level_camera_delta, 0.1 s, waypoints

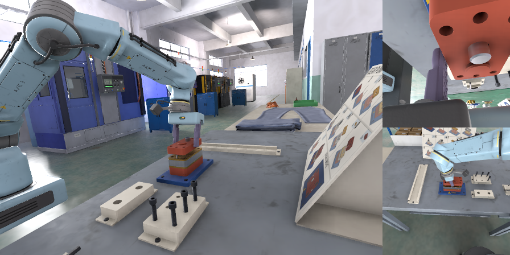R -54 147 587, -13 96 -26, 89 0 -45, 58. Camera 237, -1 18 98, 100 8 0

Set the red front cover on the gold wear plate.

R500506500500500500490
